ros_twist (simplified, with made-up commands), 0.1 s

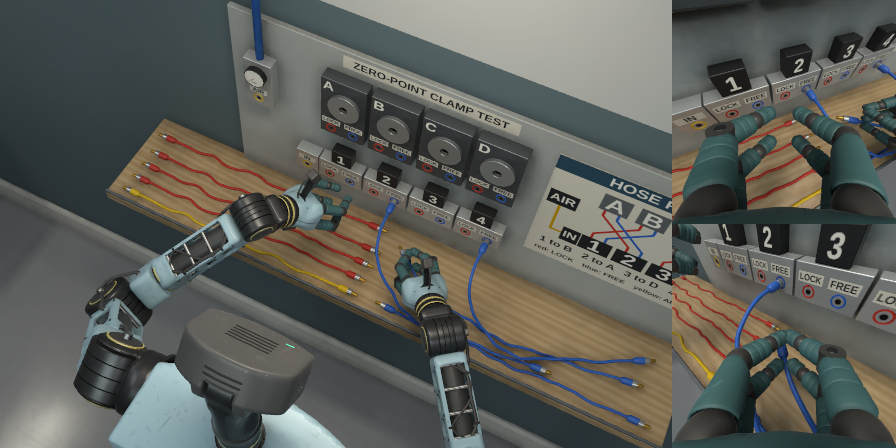R 580 -57 104, 73 55 -41, 60 -80 0, 0, tips 19 -2 131, 19 7 133, -19 11 133, -19 -7 133. L 599 118 174, 76 -37 -54, -43 -90 0, 16, tips 19 17 131, 19 -16 131, -19 -16 131, -19 17 131. Base. Camera -235 -261 1559, 48 22 -85, 44 -90 2

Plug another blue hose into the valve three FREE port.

right_twist: {linear: {x: 0.013, y: -0.002, z: 0.039}, angular: {x: -0.02, y: -0.01, z: -0.67}}
right_gripper: {position: 0.000}
right_thumb: {thumb_x: 0.000, thumb_y: 0.000, thumb_z: 0.000}
right_index: {index_x: 0.000, index_y: 0.000, index_z: 0.000}
right_middle: {middle_x: 0.000, middle_y: 0.000, middle_z: 0.000}
right_ring: {ring_x: 0.000, ring_y: 0.000, ring_z: 0.000}
left_twist: {linear: {x: 0.000, y: 0.000, z: 0.000}, angular: {x: 0.00, y: 0.00, z: 0.00}}
left_gripper: {position: 0.017}
left_thumb: {thumb_x: 0.000, thumb_y: 0.000, thumb_z: 0.000}
left_index: {index_x: 0.000, index_y: 0.000, index_z: 0.000}
left_middle: {middle_x: 0.000, middle_y: 0.000, middle_z: 0.000}
left_ring: {ring_x: 0.000, ring_y: 0.000, ring_z: 0.000}
cmd_vel: {linear: {x: 0.000, y: 0.000}, angular: {z: 0.00}}
